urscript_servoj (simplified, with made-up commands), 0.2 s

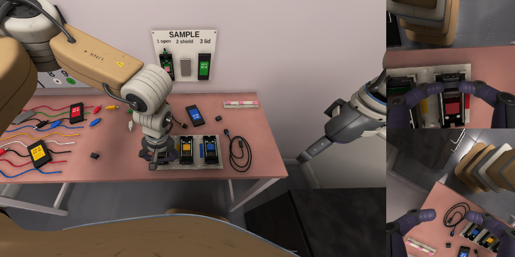R joints 134 35 -111 132 -71 30 55, 292 -233 207, 0 0 -100, -64 77 0, 42, tips 0 -30 131, 0 29 131. L joints 100 11 -114 116 -70 2 113, 290 155 31, -4 9 -100, -17 98 9, 19, tips 0 19 130, 0 -17 130. Torso joints 604. Base. Head 9 54. Camera 89 11 526, 58 9 -81, 16 -99 0
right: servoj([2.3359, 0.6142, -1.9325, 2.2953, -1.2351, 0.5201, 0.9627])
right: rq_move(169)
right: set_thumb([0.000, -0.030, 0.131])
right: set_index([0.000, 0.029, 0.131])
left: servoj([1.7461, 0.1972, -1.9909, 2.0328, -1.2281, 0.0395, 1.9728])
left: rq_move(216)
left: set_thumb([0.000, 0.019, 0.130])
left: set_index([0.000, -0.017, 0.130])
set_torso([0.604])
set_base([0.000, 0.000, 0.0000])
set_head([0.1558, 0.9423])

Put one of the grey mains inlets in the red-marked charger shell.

left: servoj([1.7435, 0.1938, -1.9935, 2.0286, -1.2293, 0.0388, 1.9721])
left: rq_move(246)
left: set_thumb([0.000, 0.013, 0.127])
left: set_index([0.000, -0.009, 0.127])
